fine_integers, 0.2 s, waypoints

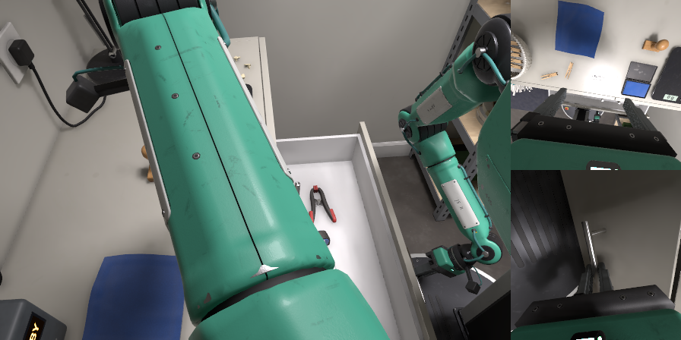R 70 -170 71, 70 1 -72, 72 0 70, 12. L 575 -59 758, 0 0 -100, 0 -100 0, 110. Camera 496 239 1117, 2 -63 -78, -100 4 -6
6995,-16975,7121,17705,17745,7222,1177,57451,-5915,75808,-31400,4,20,11000

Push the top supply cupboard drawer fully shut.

11296,-16982,7056,17694,17662,7307,0,57531,-5906,75753,-31407,0,17,11000
